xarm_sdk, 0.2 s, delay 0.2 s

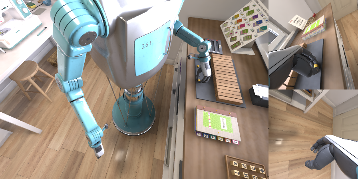R 145 -444 619, -51 -21 -84, 86 -24 -46, 40, tips 15 19 125, 21 74 125, 4 75 126. L 305 348 775, 0 0 -100, -95 32 0, 11, tips 16 -33 124, 24 -59 125, 6 -59 125. Base. Camera 396 -347 1464, -41 37 -84, 67 74 0
right.set_servo_cartesian([144.5, -443.8, 619.2, -151.2, 17.2, 83.8])
right.set_gripper_position(354)
right.move_thumb(14.9, 19.4, 124.6)
right.move_index(21.1, 74.2, 125.3)
right.move_middle(4.1, 74.5, 125.6)
left.set_servo_cartesian([305.1, 347.7, 774.7, 179.9, 0.0, -108.5])
left.set_gripper_position(99)
left.move_thumb(15.5, -32.7, 124.0)
left.move_index(23.6, -58.6, 125.3)
left.move_middle(6.1, -59.2, 124.9)
base.move(0.0, 0.0, 0.0)

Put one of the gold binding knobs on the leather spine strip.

right.set_servo_cartesian([144.3, -444.0, 619.1, -151.2, 17.2, 83.8])
right.set_gripper_position(359)
right.move_thumb(14.9, 18.8, 124.9)
right.move_index(21.1, 73.9, 126.0)
right.move_middle(4.2, 74.7, 125.6)
left.set_servo_cartesian([310.0, 342.3, 794.3, 180.0, 0.0, -108.0])
left.set_gripper_position(0)
left.move_thumb(16.2, -38.0, 122.5)
left.move_index(23.2, -55.7, 124.7)
left.move_middle(6.6, -56.3, 123.6)
base.move(0.0, -0.1, 0.0)
